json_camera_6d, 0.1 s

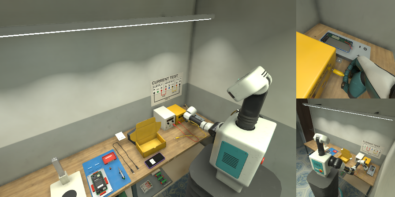R 399 242 1511, -36 73 58, 82 -5 57, 0, tips 18 40 105, 19 50 107, 6 43 68, -10 40 60, -21 40 55. Base. Camera 999, -4 -87 -50
{"arm": {"position": [0.399, 0.242, 1.511], "rotation": [-0.438, -0.685, 0.583, 0.823, -0.045, 0.566], "gripper": 0.000, "thumb": [0.018, 0.040, 0.105], "index": [0.019, 0.050, 0.107], "middle": [0.006, 0.043, 0.068], "ring": [-0.010, 0.040, 0.060], "little": [-0.021, 0.040, 0.055]}, "base": [0.000, 0.000, 0.000]}

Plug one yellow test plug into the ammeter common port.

{"arm": {"position": [0.395, 0.237, 1.515], "rotation": [-0.439, -0.686, 0.581, 0.823, -0.046, 0.567], "gripper": 0.000, "thumb": [0.020, 0.056, 0.095], "index": [0.023, 0.035, 0.096], "middle": [0.006, 0.043, 0.065], "ring": [-0.010, 0.041, 0.058], "little": [-0.021, 0.040, 0.053]}, "base": [0.000, 0.000, 0.000]}
